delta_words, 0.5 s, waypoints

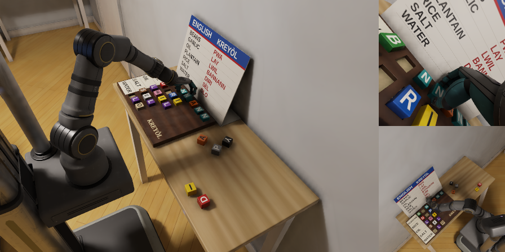R -9 712 930, 20 98 -5, 88 -15 45, 26, tips 13 20 104, 17 58 105, 3 59 105. Base. Camera 755, 0 69 72, 100 0 0

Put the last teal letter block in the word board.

R right 4 down 4 near 2 tipaway 2 tipleft 7 close 14t501511497i500491498m500497499 B500500500
